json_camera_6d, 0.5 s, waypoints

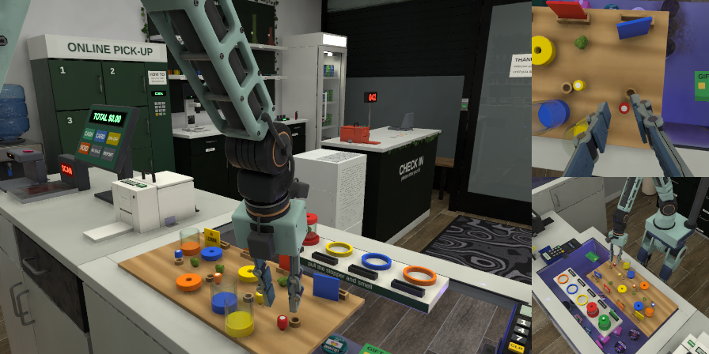R 26 199 610, 12 86 50, 93 8 -37, 33. Base. Camera 420, -1 -97 -25
{"arm": {"position": [0.026, 0.199, 0.610], "rotation": [0.356, -0.511, 0.782, 0.926, 0.084, -0.367], "gripper": 0.033}, "base": [0.000, 0.000, 0.000]}

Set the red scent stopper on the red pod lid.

{"arm": {"position": [0.026, 0.204, 0.607], "rotation": [0.352, -0.506, 0.788, 0.929, 0.082, -0.362], "gripper": 0.033}, "base": [0.000, 0.000, 0.000]}
